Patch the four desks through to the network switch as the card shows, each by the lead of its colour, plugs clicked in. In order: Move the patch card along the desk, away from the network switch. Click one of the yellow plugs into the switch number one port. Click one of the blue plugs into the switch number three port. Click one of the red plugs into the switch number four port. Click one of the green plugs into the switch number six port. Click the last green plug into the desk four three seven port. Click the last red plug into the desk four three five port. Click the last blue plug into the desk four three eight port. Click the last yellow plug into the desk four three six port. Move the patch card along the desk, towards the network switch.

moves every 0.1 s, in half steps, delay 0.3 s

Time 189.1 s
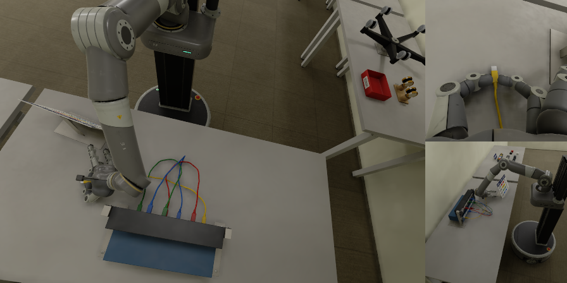C564 R417701290426566511505489599008t500482659i530625657m500513661r470625657e456582348

Ri500492506r500492506
Ri500492505
Rt500517489i500492505m500475483r500492506
Ri500492505
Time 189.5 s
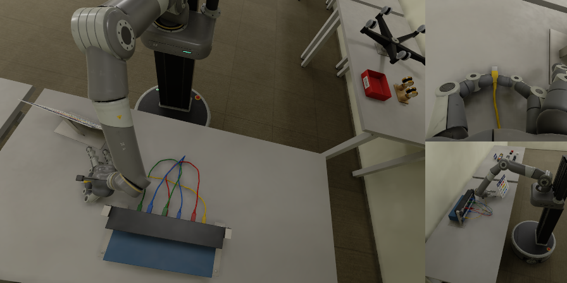C564 R417701291426566512506489599007t500482658i530615665m500512660r470621660e456582348

Ri500492505
Ri500492505r500492506
Ri500515490r500509492
Ri500515490r500512489
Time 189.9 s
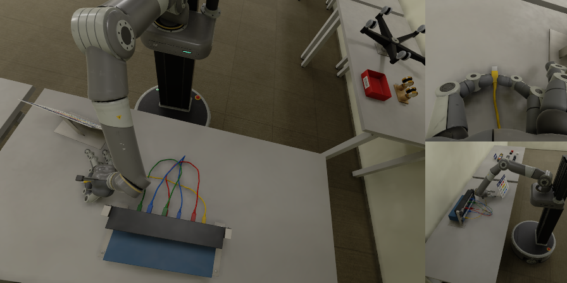C564 R417701291426566512506488599006t500482658i530606671m500512660r470620661e456582348

Ri500515490r500512489
Ri500512490
Ri500510491r500499501
Rr500496504
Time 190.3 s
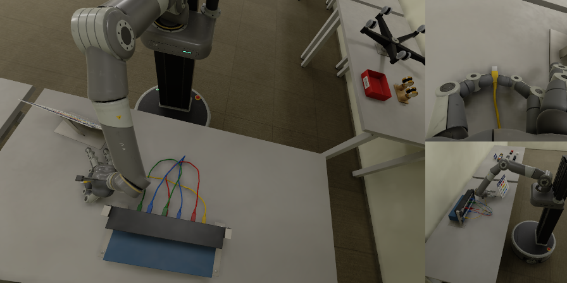C564 R416701290426566512506489599007t500482658i530613667m500512660r470625656e456582348

hold
hold
hold
hold
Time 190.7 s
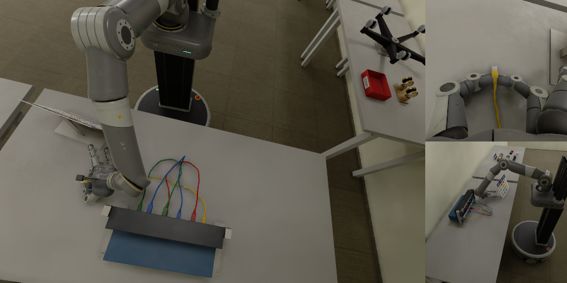C564 R417701291426566511506489599006t500482658i530625656m500512660r470629653e456582348

R506486502
R516470505
R539464508
R559470513498502500500
R577478521498500500500
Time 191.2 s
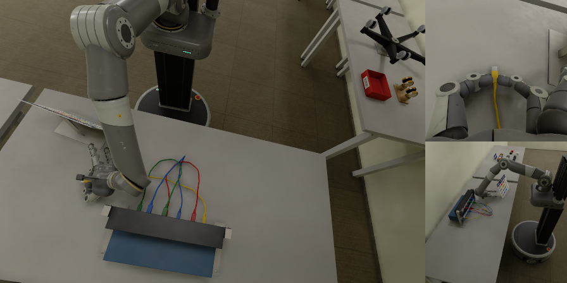C564 R417699291426566511505489599006t500482658i530626655m500512660r470628654e456581348

R588484535498496500500
R585488553500492500500e533458510
R574490570500488498500
R559492585500484498500
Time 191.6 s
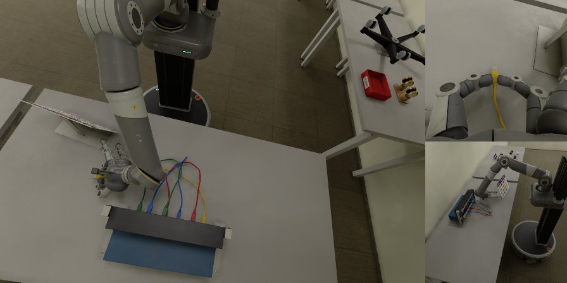C564 R432693295426567509505491599006t500482658i530626655m500512660r470628654e463572349

R552492593500482500500
R550494595500480500500e525450523
R550494595500476500500e523460521
R553496591500474500500e533468516
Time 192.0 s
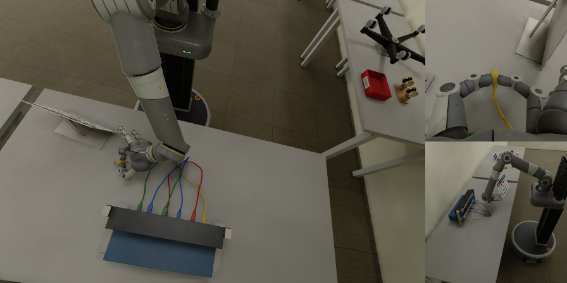C564 R447691311426567500493492599006t500482658i530626655m500512660r470628654e470561352

R559498587500472500500e543476511
R569500574500468498500e549484509
R572500560500466498500e552492505
R575498544500466500500e554498503
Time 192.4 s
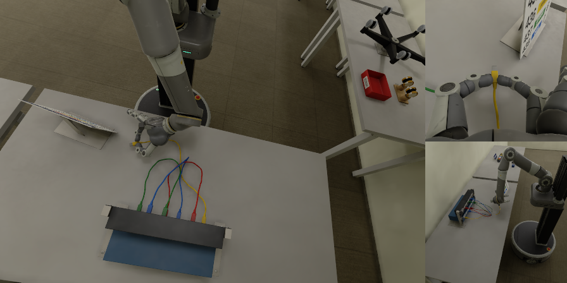C564 R458690332427567485474493596006t500482658i530626655m500512660r470628654e476552357

R576494532500464500500e554498505
R578492525500464500500e553498509
R579492519500464500500e551496509
R579492515500464500500e549498509
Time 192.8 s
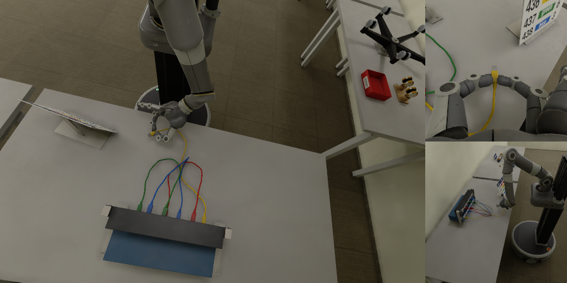C564 R475690344435568466449494586006t500482658i530626655m500512660r470628654e488549359

R579490513500466500500e545496511
R581490511500464500500e543496513
R581488507500464500500e539494514
R579488507500464500500e533494514
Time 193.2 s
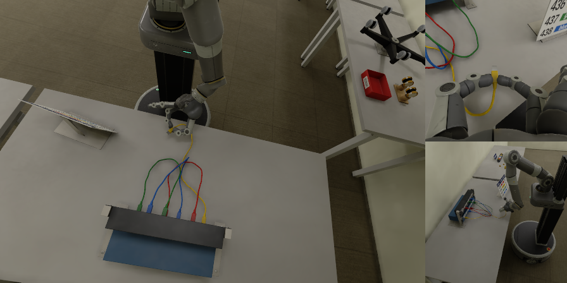C564 R493688348447567449427495568006t500482658i530626655m500512660r470628654e499549361

R578488505500464500500e527492512
R578486499500464498500e517490513
R572482490500466498500e503486512
R544476461500474498500e470476508
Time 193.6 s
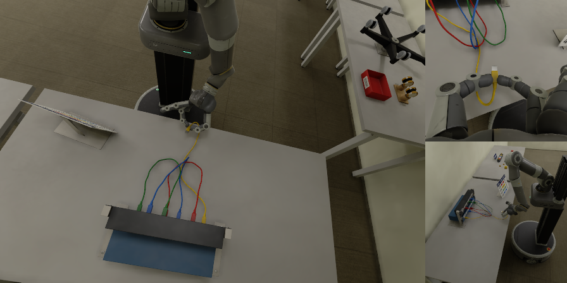C564 R511685350463567436411494546006t500482658i530626655m500512660r470628654e508548364

R512470431500484498500e438466506
R487468411e422466507
R474470405e422470507
R470470402e430474508
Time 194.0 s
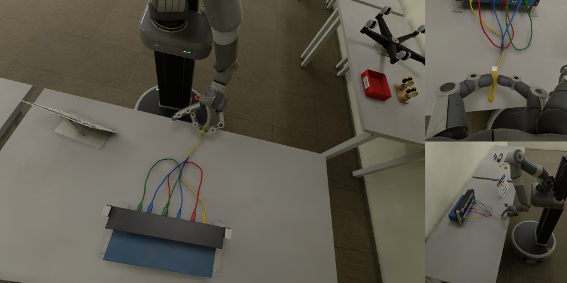C564 R524681346477568430404495527006t500482658i530626655m500512660r470628654e508545367

R470472402e438478510
R470472402e444484509
R470472404
R470474404
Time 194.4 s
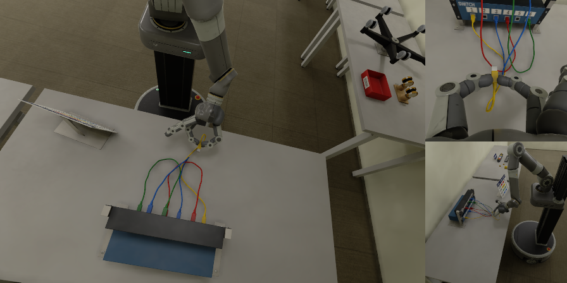C564 R519674322479568430403495524006t500482658i530626655m500512660r470628654e493538368

R472474403
R472474401e464502498
R472476401
R474482405500500498500
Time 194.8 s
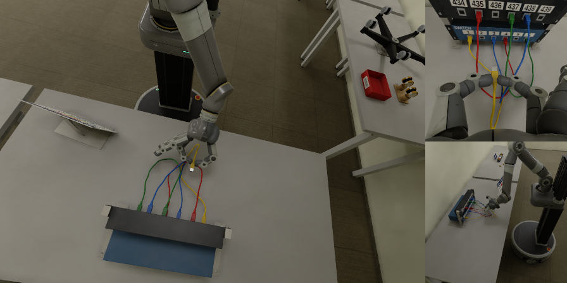C564 R513668301479568430403495524006t500482658i530626655m500512660r470628654e482536369

R481490413
R486504427
R490514440498498498500
R494516458e487530477
